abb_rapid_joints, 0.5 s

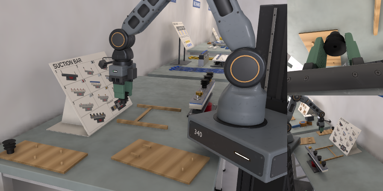R joints 49 18 118 0 44 8, 316 -296 167, 1 0 -100, -84 -54 0, 37. Torso joints 541. Base. Camera 711 551 416, -47 -84 -27, -87 49 0
MoveAbsJ [49.2,17.9,118.0,0.2,43.8,8.1], vmax, fine, tool0;
g_MoveTo 36.8;
Set_torso [540.6];
Set_base [0.0,0.0,0.0];

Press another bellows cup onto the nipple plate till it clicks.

MoveAbsJ [70.6,5.1,128.9,-0.2,46.0,-12.8], vmax, fine, tool0;
g_MoveTo 26.9;
Set_base [0.1,0.0,0.0];
